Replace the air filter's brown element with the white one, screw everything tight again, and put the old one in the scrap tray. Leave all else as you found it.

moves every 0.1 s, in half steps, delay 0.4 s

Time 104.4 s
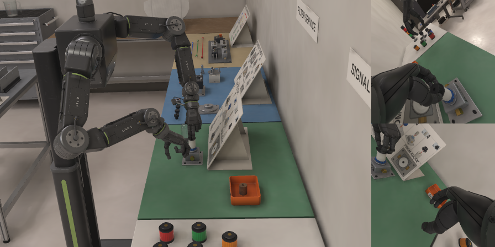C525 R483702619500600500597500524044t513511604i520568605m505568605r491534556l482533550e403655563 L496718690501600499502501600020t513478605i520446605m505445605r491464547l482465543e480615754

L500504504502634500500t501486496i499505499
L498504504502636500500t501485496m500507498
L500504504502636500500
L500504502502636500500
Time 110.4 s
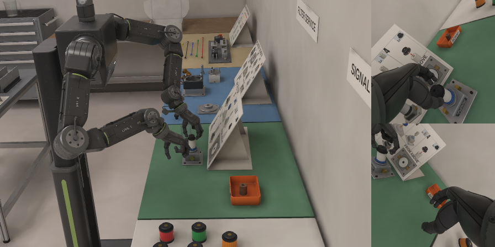C525 R482702619500600500597500524044t513511604i520568605m505568605r491534556l482533550e403655563 L497718690500600499405500533038t513486604i520435605m506435605r492466555l482467550e476625758

L506494506506386496500e551422347
L504492506506378498500t500498500i499502500m500502500e525450373
L500492502504400500500t500493500i499507500m500507500e510472414
L498494502502436500500t500494500m500506500e503488452
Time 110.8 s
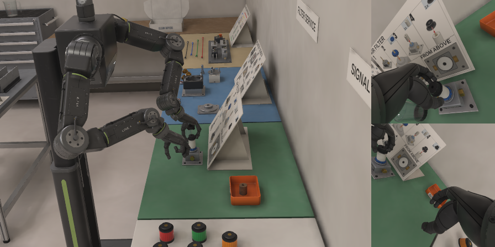C525 R483702619500600500597500524044t513511604i520568605m505568605r491534556l482533550e403656563 L496719690498600498409497460039t513486604i520435605m506434605r492466555l482467550e478632745

L498498502500470500500t501489498i500505499m500505498r500500499
Lt500498500i500502500m500503500r500500501
Lt500497500i500504500m500505500
Lt500492498i500504499m500505499r500500499
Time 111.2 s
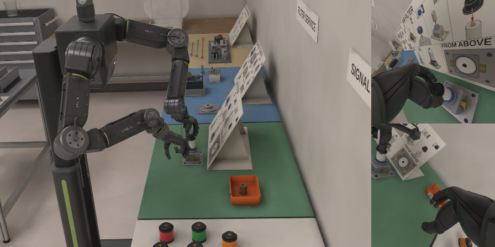C525 R482702618500600500597500524044t513511604i520568605m505568605r491534556l482533550e403655563 L497718690500600500450500413031t513483604i520439605m506439605r492466555l482467550e485621723

Lt502479493i499510497m499510496r500500497l501500498
Lt503470487i498513495m499515493
L498498500500518500500t503472488r500500498
L498500502500560500500t503471488i498515496m499517493r500500498l501500498
L498500502500604500500i499515495r500500498e501494550
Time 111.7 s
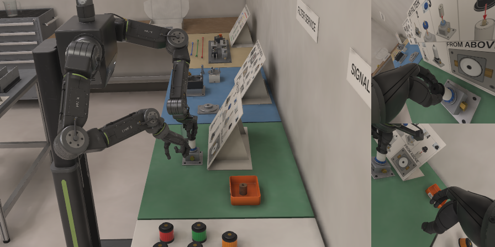C525 R482702618500600500597500524044t513511604i520568605m505568605r491534556l482533550e403656563 L497718690500600500458500409023t513479604i520444605m506442606r492466555l482467550e485621721

L498500504500630502500t503472488r500500498l500500498e494510592
L498500504500638502500t503474490i499513496m501516493r500500498l500500498e488512614
L496500504498640500500t502476491i499510497m501515494r500500498e479510628
L496500502498642500500t502478492i499508497m501514494r500500498l500500498e467510637
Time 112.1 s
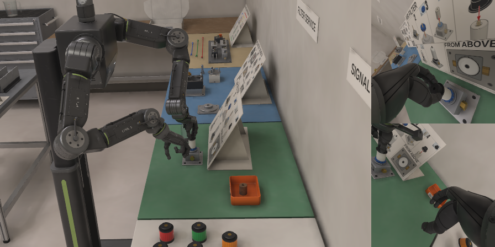C525 R483702618500600500597500524044t513511604i520568605m505568605r491534556l482533550e403656563 L497718690500600500448500415021t513477604i519444605m504442606r492466552l482467547e485620721

L496500502498642500500t502479493i499507498m500513495r500499498l500499498e455510639
L498500502498644500500t502481494i499506498m500512495
L498500502498644498500t503482494
L498500502498644498500i499505499m500511496r500499499l500499499
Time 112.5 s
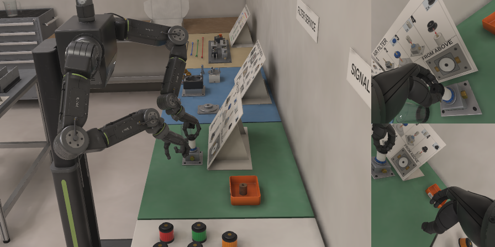C525 R482702618500600500597500524044t513511604i520568605m505568605r491534556l482533550e403655563 L497718690499600501403500476021t512477604i520446604m505442606r492467550l482467545e484621737

L498500502500642500500
L500500502500642500500t503479493i498506498m500512495
L500500502500642500500r499499499
L500498502500642500500t503480493m500511495e513516464
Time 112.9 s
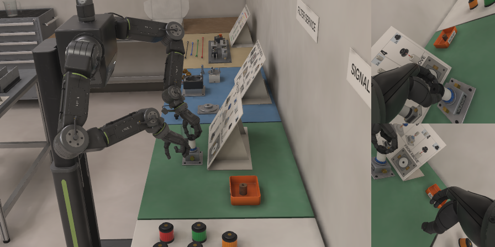C525 R482702619500600500597500524044t513511604i520568605m505568605r491534556l482533550e403655563 L497718690500600500418500557021t512478604i520446604m505442606r492466548l482466543e478620755

L500498500500642500500t503479493e509538458
L500498502502642500500e507552448
L500500502502642500500t501476492i499508498m500512495
L498500502502642500500i499510497m500508497e512546410
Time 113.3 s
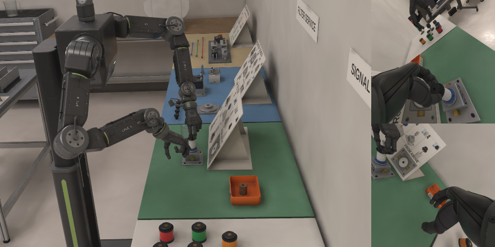C525 R483702619500600500597500524044t513511604i520568605m505568605r491534556l482533550e403655563 L496718690500600499487501599021t512478604i519446604m505443605r492465547l482465542e480615755

L498500500502640500500
L498500500502640500500t500478492m499509497
L498500500502642498500t500478492
L498500500502642498500
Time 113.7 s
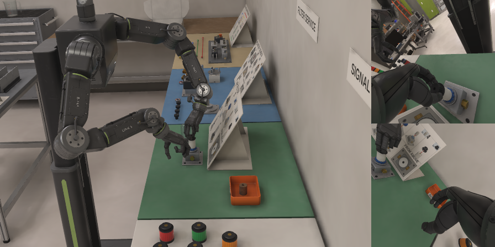C525 R483702619500600500597500524044t513511604i520568605m505568605r491534556l482533550e403655563 L497718690500600499565501576020t515477604i519445605m505445604r491464547l482465542e481622747

L498500500502642500500
L498500500502642500500
L498500500502642500500
L498500502500642500500e501480468
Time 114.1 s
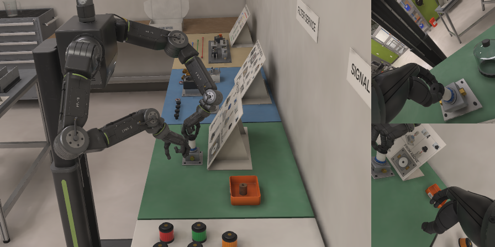C525 R483702618500600500597500524044t513511604i520568605m505568605r491534556l482533550e403656563 L497718690500600499600500503020t514477604i519445605m505445604r491464547l482465542e483626730

L498500502500642500500t500479493i499509498e502484488
L498500502500642500500e504484500
L496500500500644498500e506476504
L496500500500644498500t500480493i500508498m500508497
